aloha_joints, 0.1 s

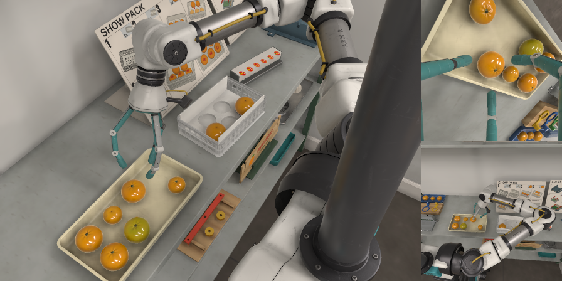R joints 111 56 -102 128 115 -65 -35, 453 -83 930, -13 43 -89, -16 88 45, 66, tips 0 -40 200, 34 20 199, -34 19 199. Torso joints 285. Base. Camera 15 230 1628, 39 -52 -76, -79 -61 1
[1.944, 0.981, -1.779, 2.230, 2.011, -1.135, -0.610, 0.38, 0.000, -0.040, 0.200, 0.034, 0.020, 0.199, -0.034, 0.019, 0.199, 0.285, 0.000, 0.000, 0.000]

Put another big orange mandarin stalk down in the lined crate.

[1.913, 0.934, -1.767, 2.228, 1.975, -1.089, -0.641, 0.38, 0.000, -0.039, 0.200, 0.035, 0.020, 0.199, -0.034, 0.019, 0.199, 0.288, 0.000, 0.000, 0.000]
